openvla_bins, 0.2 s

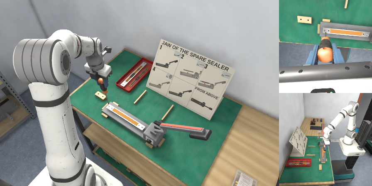R -176 -45 982, 6 60 80, 90 32 -30, 31. Base. Camera 978, -3 -62 -78

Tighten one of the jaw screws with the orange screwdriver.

127 131 135 126 121 122 51 128 128 128
